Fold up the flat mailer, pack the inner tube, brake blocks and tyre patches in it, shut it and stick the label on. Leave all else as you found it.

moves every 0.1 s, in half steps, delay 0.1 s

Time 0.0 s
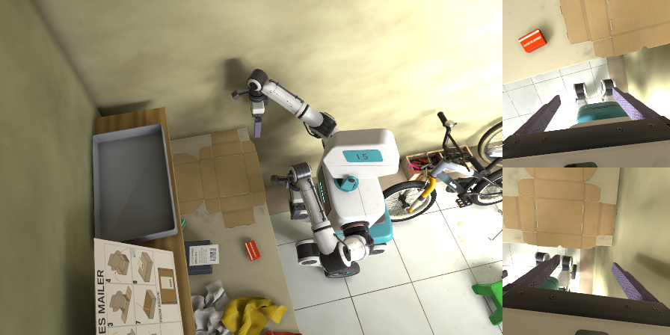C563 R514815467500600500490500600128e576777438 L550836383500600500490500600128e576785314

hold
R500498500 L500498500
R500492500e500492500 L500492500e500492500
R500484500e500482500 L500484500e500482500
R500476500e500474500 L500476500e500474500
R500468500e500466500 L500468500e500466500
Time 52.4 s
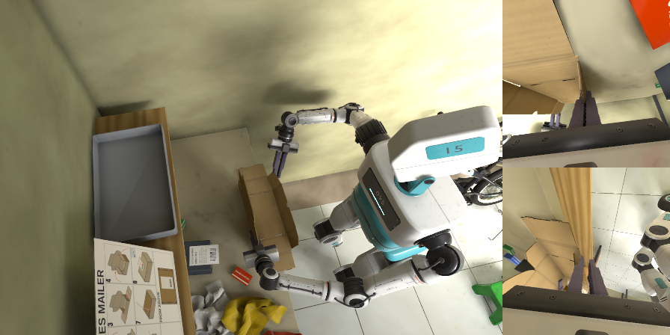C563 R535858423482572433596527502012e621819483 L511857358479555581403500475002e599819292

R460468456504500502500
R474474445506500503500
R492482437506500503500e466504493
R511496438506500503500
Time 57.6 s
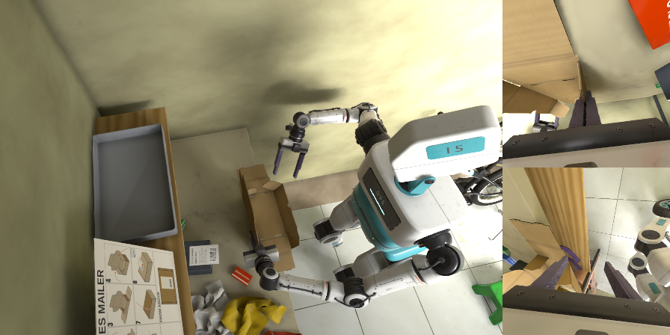C563 R549866428478573436595530501090e638817481 L511857358480556581403500476002e599819292

hold
hold
hold
R499516496
R495534491
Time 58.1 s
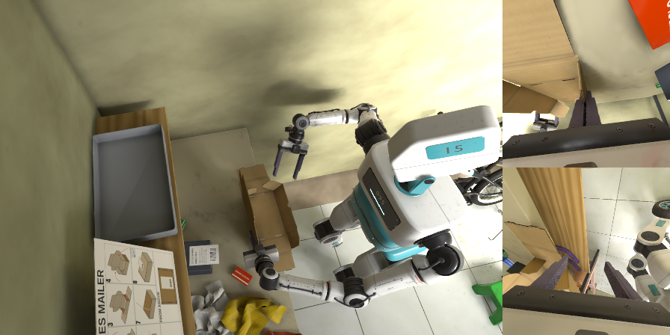C563 R549867428478574436595530502090e638818481 L511857358480556581403500476002e599819293

R487552482
R477560478500498500500
R460544480
R448516485
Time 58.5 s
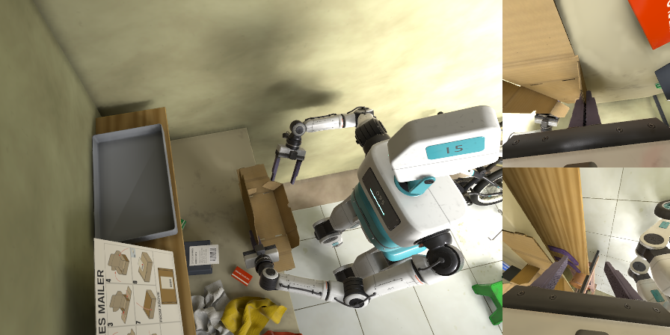C563 R545879424479573435596529502090e632823478 L511857358480556581403500476002e599819292

R457484488
R474460489
R489442485501502501500
R499432482
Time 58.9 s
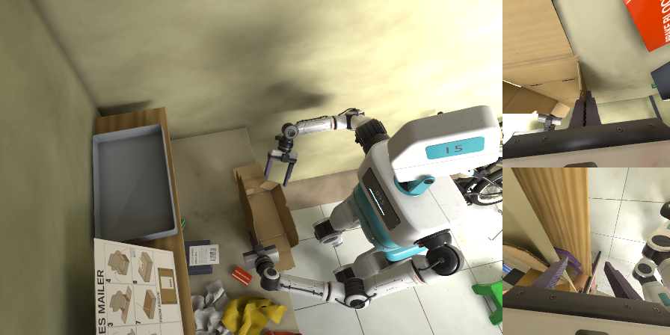C563 R538875422479574436596529502090e626822480 L510857357477555580404500472002e600820292

R505426479500504503500
R505424479500506506500
R503426476497508514500
R499428472493508522500
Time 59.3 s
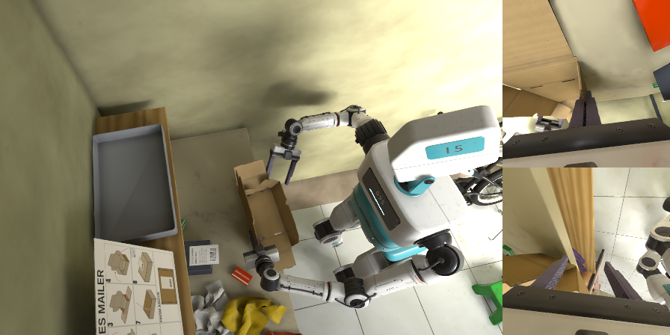C563 R539860418474573437595532498090e629821481 L511856359479552582404502474003e599819293

R496444466487506531500
R487462465484502536500
R480480472490500525500
R471494477498498510500
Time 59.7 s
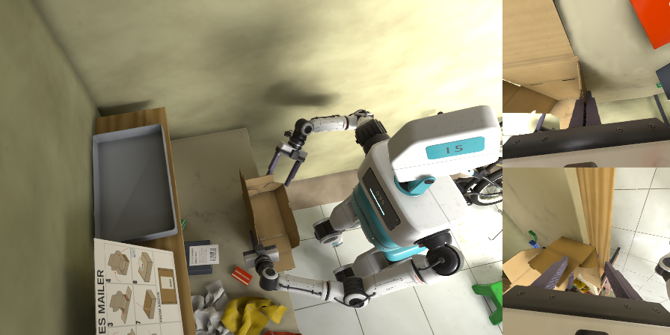C563 R537849411456560433585552490090e637825474 L511857358480555581403501476002e599819293

R464502478
R464502478501496499500
R474504478514488495500
R486506475530478492500e401482531
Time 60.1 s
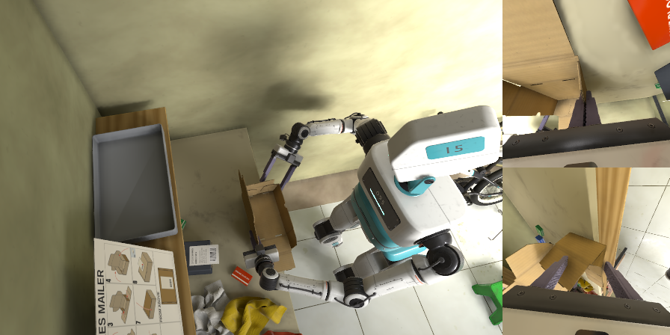C563 R529849407457560433585553494090e625826476 L511857358480556580403500475002e599819292

R496510474543470491500
R498514474547468490500
R501520477549468488500
R504524483549470491500
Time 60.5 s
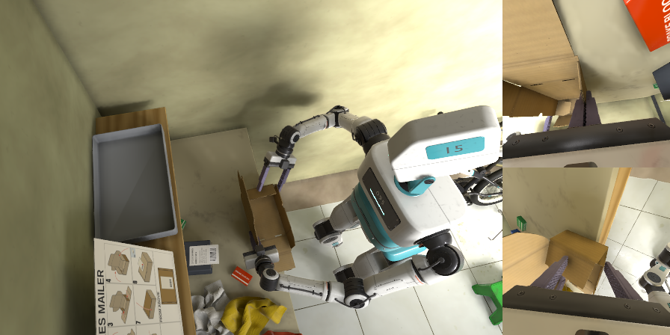C563 R528851402475582449586544527090e597817481 L510857357478556580403500474002e599819292

R509536492538472500500
R513544502528470510500
R515548516524462521500
R517546525524452527500
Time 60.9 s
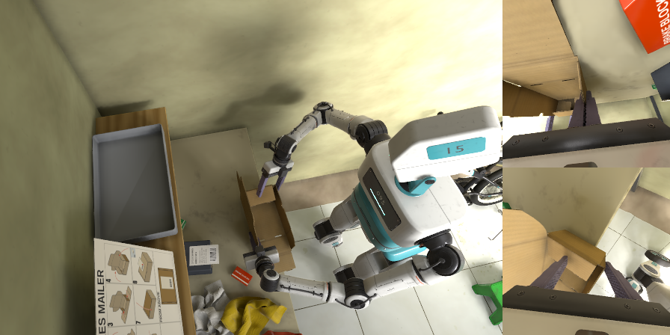C563 R527854402474591468575541552091e591812482 L511857357478556580404500474002e599819292

R509538527526448522500
R484522530530448518500
R477520529536448516500
R473522527536450516500
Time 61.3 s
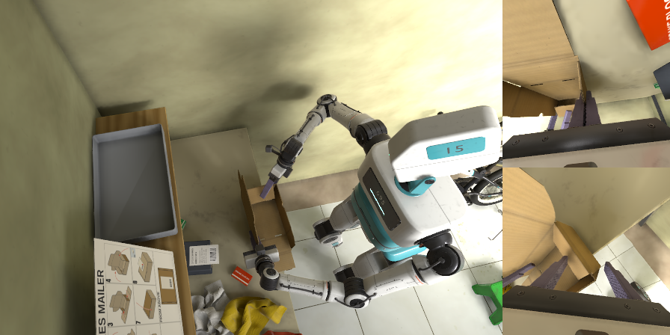C563 R527858407466590472540540583090e591806487 L511857358479556580403500475002e599819292

R469524525536450513500
R463528525539452510500
R459530524542454510500
R458532525543456509500
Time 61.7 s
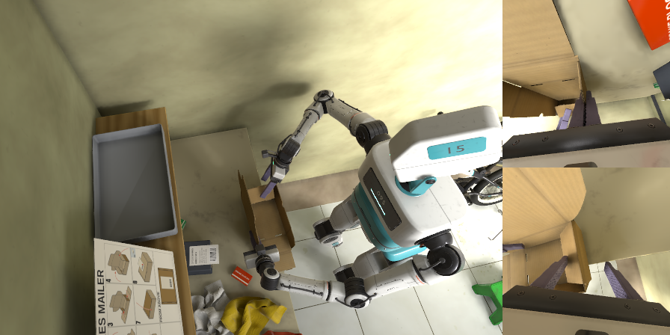C563 R522857409463590478498523597091e586802486 L511857358478556580403499474002e599819292

R459536526539468508500
R470540527532482506500
R479540527525494504500
hold
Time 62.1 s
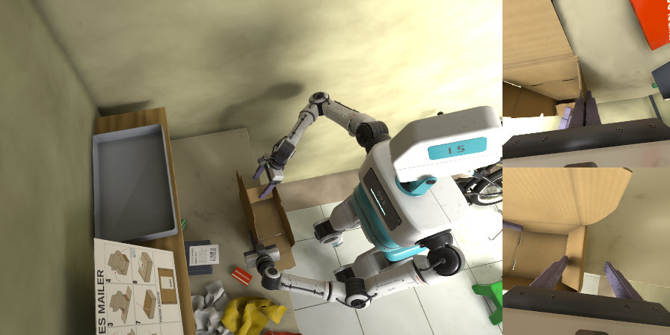C563 R517856409463591481472508596091e582803484 L511857358477556580404499472002e600820292

hold
hold
hold
R486538523518508502460
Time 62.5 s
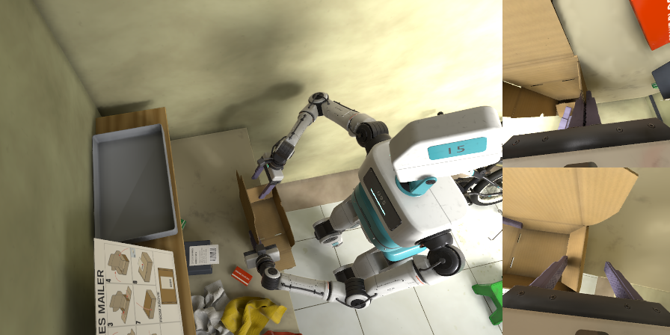C563 R517857409463591482471507595091e582803484 L511857358477556580404499473002e600820292

R488538516518508502460
R490536509515508502460
R491536502
R494532503515508502460
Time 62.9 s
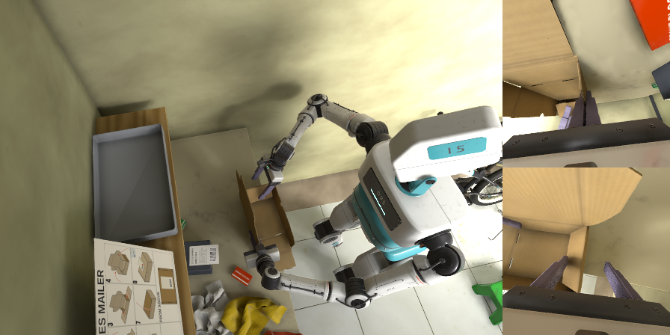C563 R517857407463591482471507596070e581806481 L510857358477555580404499472003e600820292

R495530507515508502460
R495528510514506501460
R497528506510504499490
R499526501507502499490
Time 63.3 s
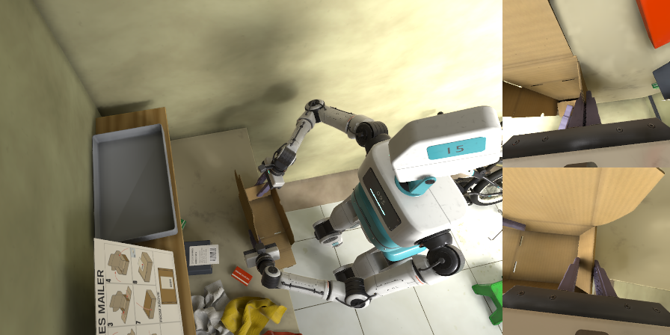C563 R517858405462591487473503596031e579809478 L510857359476555580404500471003e600820292

R499526501507502499490
R499526501507504499490
hold
hold
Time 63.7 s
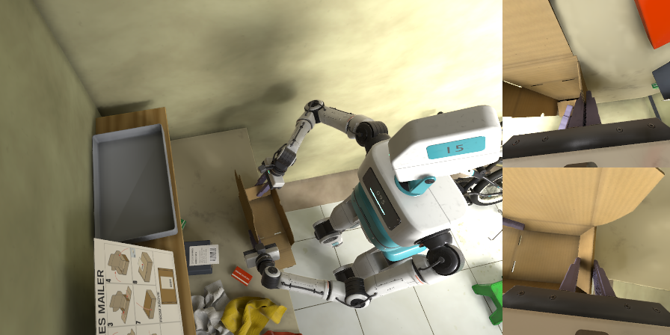C563 R517858405461591487473502596029e579809478 L510857359476555580404499472003e600820292

hold
R499526501
R499526501504502499490
hold
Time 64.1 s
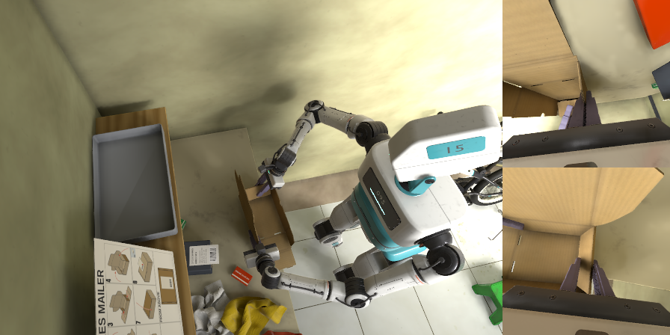C563 R517858405461591487473502596026e579809478 L510857359476555580404499472003e600820292

R500526500506504497490
R499526499504504499490
R499526499504502499490
R499526499506502500490
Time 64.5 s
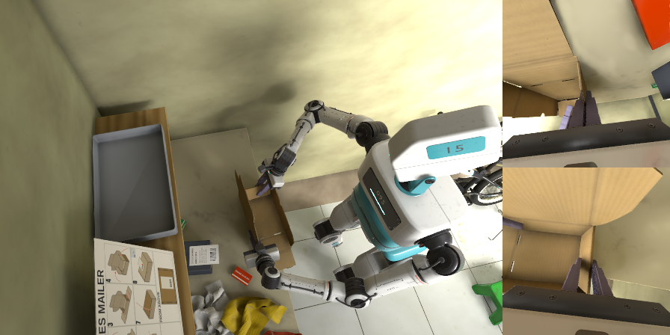C563 R517858405462591487473502596023e579809478 L510857359476555580404499472003e600820292

R499526499506502500490
R499526499504504499490
R499526499504504499490
hold
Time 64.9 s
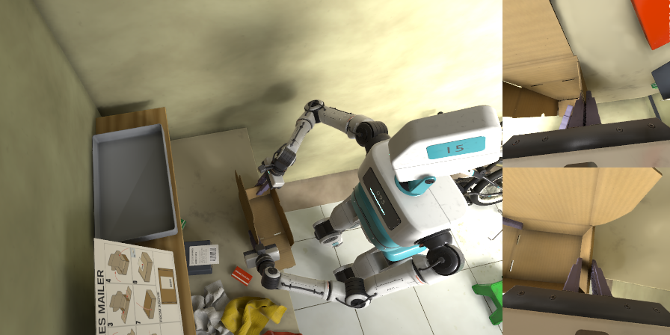C563 R517858405462592488473502596020e579808478 L510857358476555580404499472003e600820292

hold
hold
hold
hold
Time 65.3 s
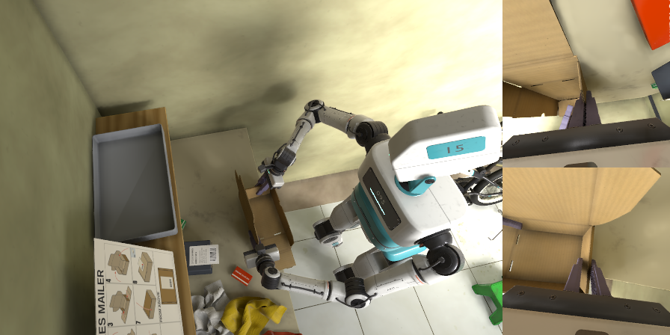C563 R517858406462592488473502596019e579808478 L510857358476555580404499472003e600820292

hold
R500526494504502499490
L506502500501508499510
L507502502
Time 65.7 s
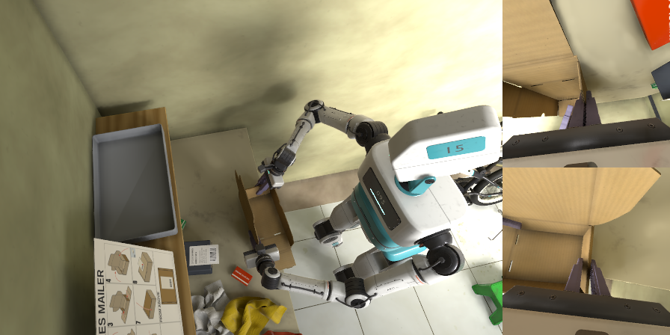C563 R517858406462592488473501596017e579809478 L510857358476555580404499472003e600820292

R500524494503502500492
R500524494503504500493
R500524494503504500493
R500522494503502500494
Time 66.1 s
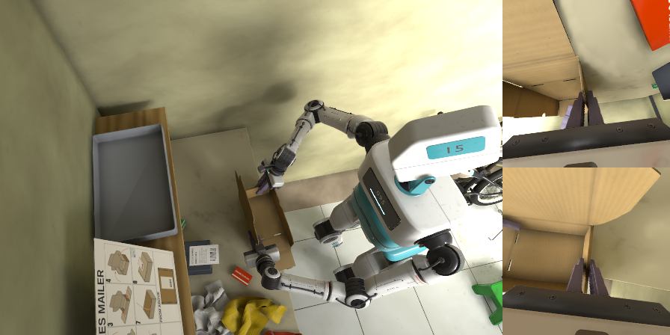C563 R517858406462592488473501596010e579809478 L511857358477555580404499473013e600820292

R502522496503504500495
hold
R500520494 L501500499
R502514496 L505500490499502499500
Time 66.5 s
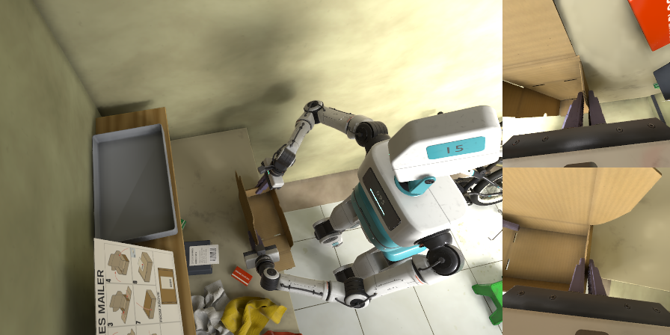C563 R517858406462592489473500596008e578809477 L511857358478555580403500474013e599819292

R502508496 L510498475496502498500
R500502500 L513498455494502500500
R498496504 L517500444493500498500
L517500439493498498500
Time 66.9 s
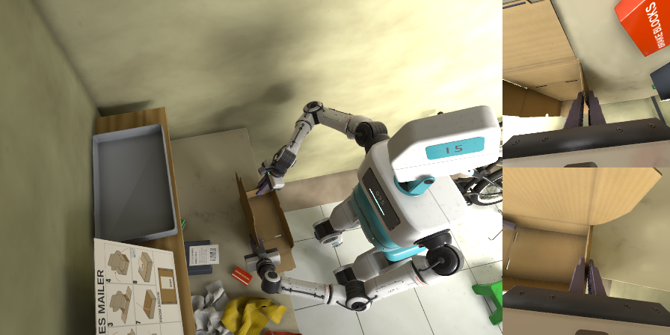C563 R517858404462592489472500596008e578809477 L513857351479558579403499475013e602820287

R497498503500504500500 L516498440493498498500
L516498440493500498500
L517500441492500500500
L515500443492500500500
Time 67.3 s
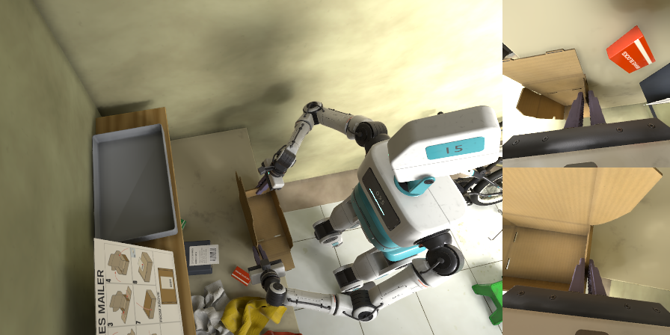C563 R517858405462592490473500596008e578809477 L516857339479562575404499474013e606820280

L515500448493500498500
L510498461496500498500
L508500476496500498500
L502500490
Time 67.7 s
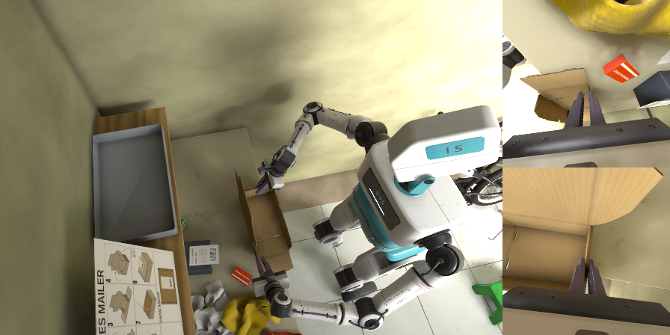C563 R517858405462592490474500597008e578810476 L519857329479566572404498473013e608820275

hold
hold
hold
L478502496490492507500
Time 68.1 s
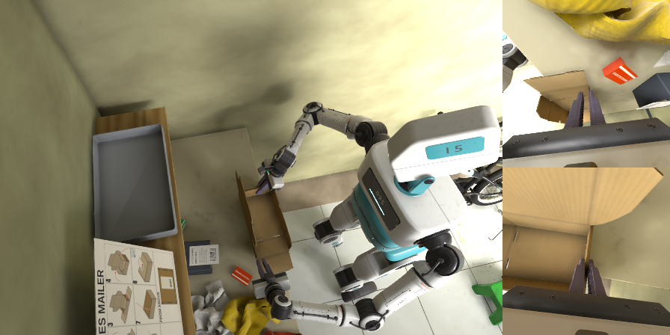C563 R517858405462592490474500597008e578810476 L519857328479567571404498473013e608819275

L454502494478484512500
L446500512477482513500
L453498532481484512500
L484500545490490507500
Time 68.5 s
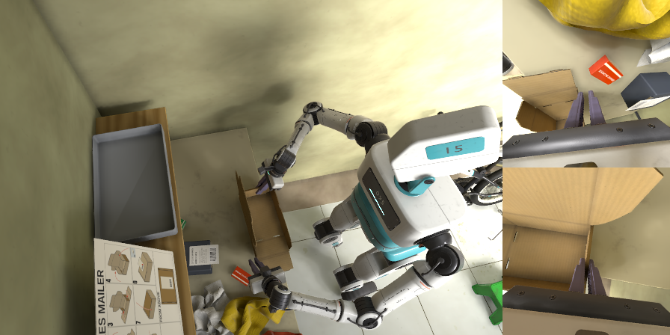C563 R517858405462592490474500597008e578810476 L509857330465574557408485464013e605819278

L518500546e508512503
L543500539500498500500
L554498532499498499500
L550500541500492497500
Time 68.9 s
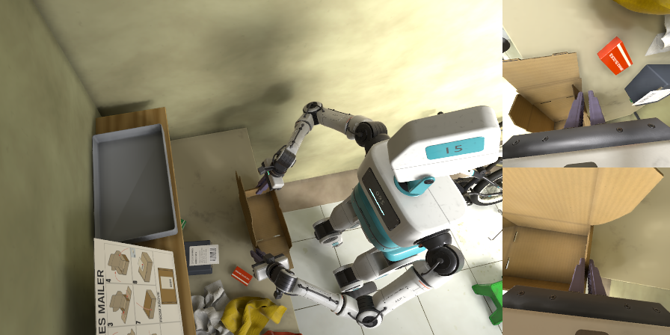C563 R517858405462592490473500596008e578809477 L516856339463575555409484461012e610822277

L539500549500484494500
L524500556500476497500
L508500560500472500500
L492500556500474506500
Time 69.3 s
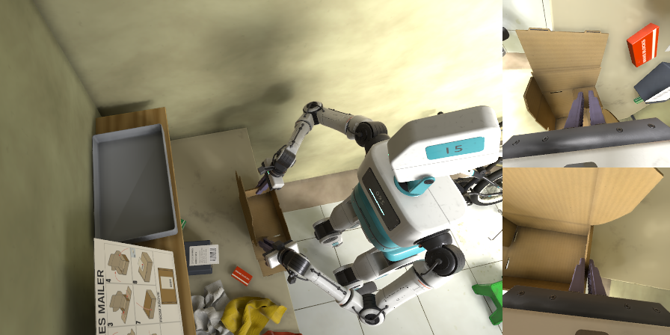C563 R517858405462592490474500597008e578809477 L522857351456576548417485447012e613828282

L476500551500476508500e504528567
L470500538500482508500e505528574
L478500526500490506500e508522563
L510500505496504504500e520520536
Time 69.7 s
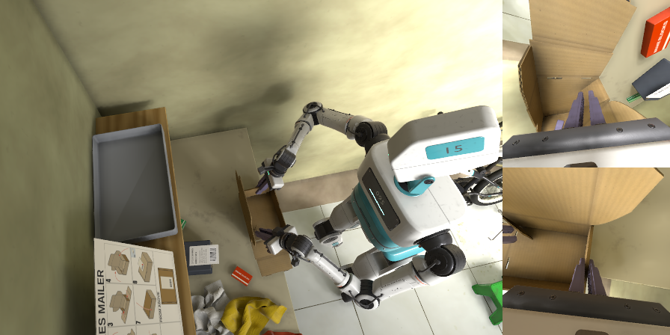C563 R517858405462592490475500597008e578810476 L517856359446573541426481436013e614833296

L546500485492518500500e528516499
L569500457495528491500
L577502436501534486500
L577504424505534482500
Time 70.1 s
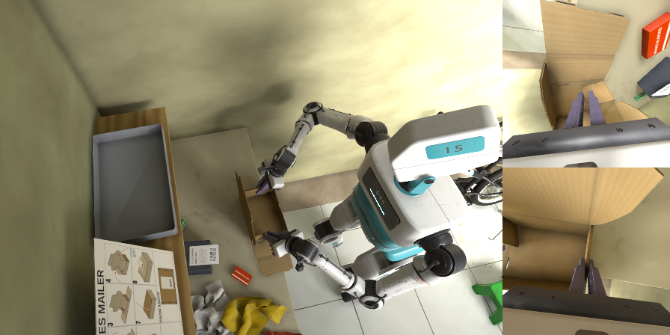C563 R517858405462592490474500597008e578809476 L529856351457577547414482451013e620835289

L576502423507534480500
L581498432508532482500
L587500450508526485500
L588502490508516490500
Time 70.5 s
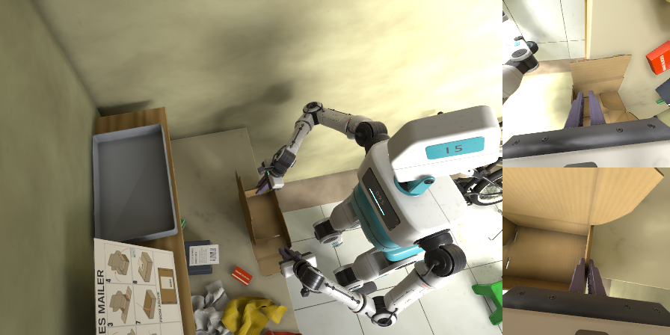C563 R517858405462592490474500597008e578809477 L547857337478578559405495471013e627834277

L577504528506506497500
L532502550
L485500554501500499500
L452498530
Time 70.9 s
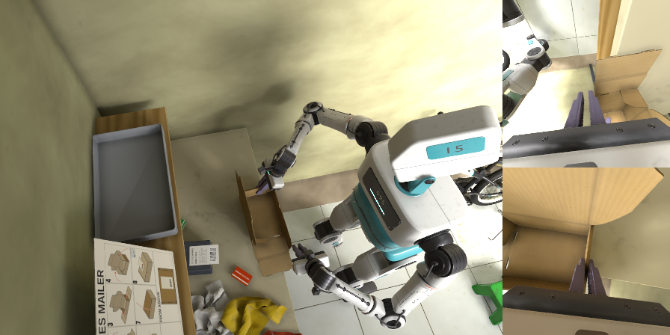C563 R517858405462592490474500597008e578809476 L554857346480577561404497473013e631836279

R500500500 L437496506
L433496507497500500500
L437498520494500500500
L449498539492500500500
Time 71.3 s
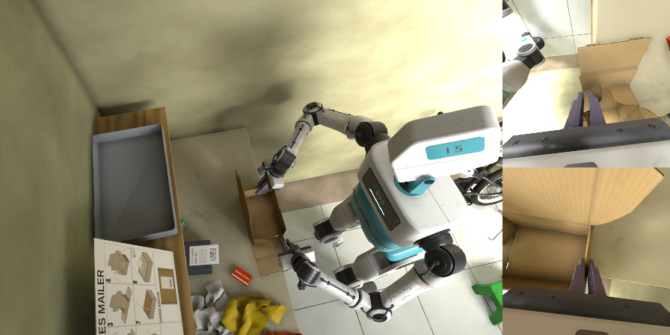C563 R517858405462592491476499597008e578810476 L541856349482578560404498474012e618832284

L462498551492498500500
L483500556493498498500
L501500558494500500500
L510500550
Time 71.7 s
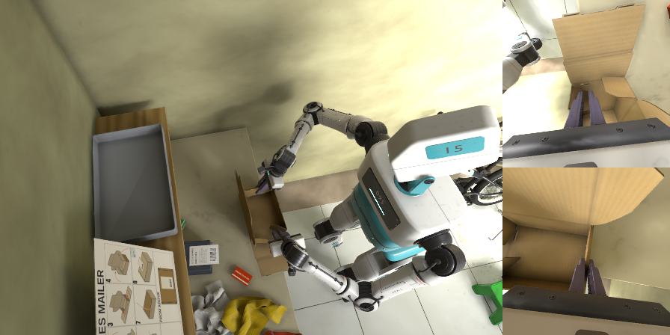C563 R517858405462592490474499597008e578809477 L536856360483582555404498474013e611830293

L511500536e495502513
L495500507500500500500
L476498479
L470496455499506501500
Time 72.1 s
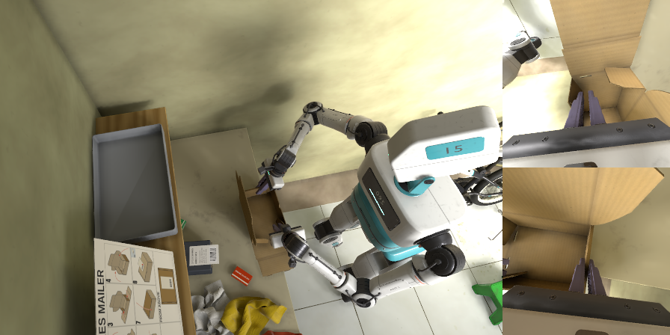C563 R517858405462592490474500597008e578810477 L535856363483582555404497474013e609829294

L473494438495514507500
L488492427494524511500e494476446
L502492425492528515500e501478439
L507492434492526512500
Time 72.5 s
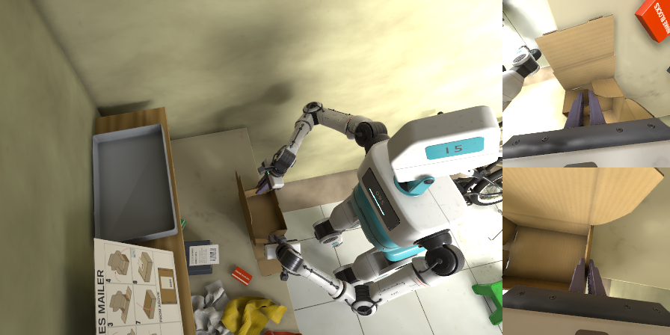C563 R517858405462592490474500597008e578810477 L532855348485583554401489489013e607824284

L509494451494520508500
L504496472497512506500
hold
hold
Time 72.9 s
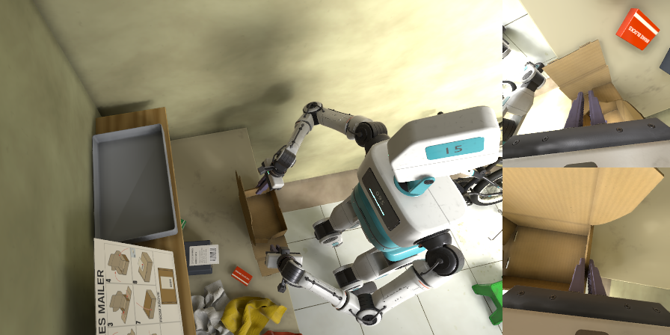C563 R517858405462592490474500597008e578810477 L533854341486584553401484500013e608823279

hold
hold
L513504499494506505540
L526506498487514515540
L541508495478526523540
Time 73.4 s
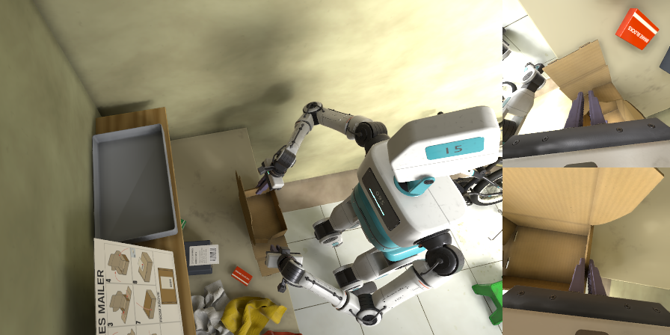C563 R517858405462592490474500597008e578810477 L535854341485585551402481503013e610824278

L554510494470534530535
L561512493467538535500
L561510493467538535500
L561510493469538534500
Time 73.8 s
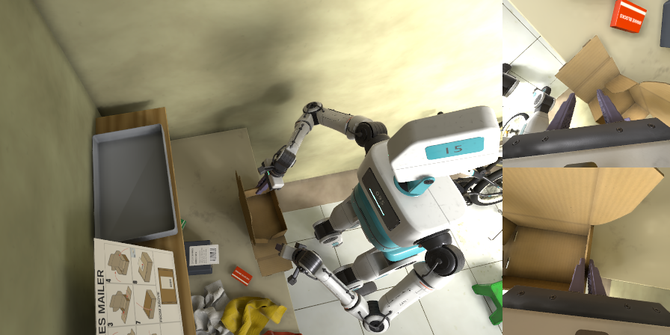C563 R517858405462592490474500597008e578810477 L547856340475590536414462533055e618825271

L560512494469538534500
L555524496467536532500
L548534497472532528500
L530542497485520516500
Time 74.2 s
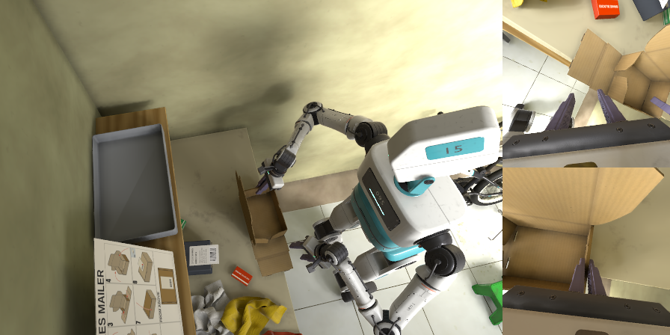C563 R517858405462592490474500597008e578810477 L559860339460589523438455565056e628826264

L511542498
L500526500
L500510500499500499500
hold
